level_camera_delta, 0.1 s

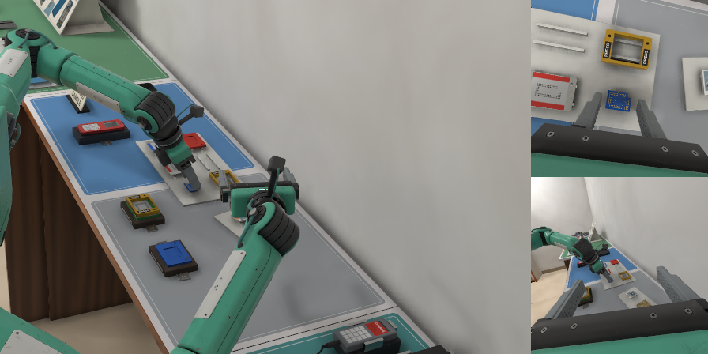R 42 759 1355, -15 7 99, 99 -5 15, 110. L -97 982 1719, 40 90 19, 45 -1 -89, 53. Base. Camera 1021, 4 49 87, 100 -8 0

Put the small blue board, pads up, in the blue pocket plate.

R500500500500500500500 L500509499501499501500 B500500500
